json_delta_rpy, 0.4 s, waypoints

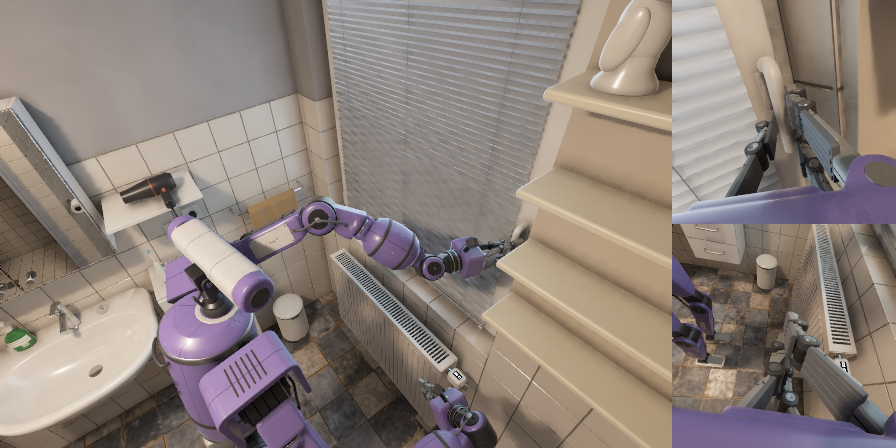R 439 -290 948, 8 76 -64, 99 -11 0, 0. L 779 -248 1344, 94 -35 0, -35 -94 -2, 17. Camera 39 -607 2064, 36 68 -64, 83 -54 -11

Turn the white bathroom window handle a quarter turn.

{"right": {"position": {"x": 0.1, "y": 0.2, "z": 0.2}}, "left": {"position": {"x": 0.7, "y": 30.3, "z": 10.2}, "rotation": {"roll": 27.9, "pitch": 0.1, "yaw": 0.5}, "grip": 0.00}}
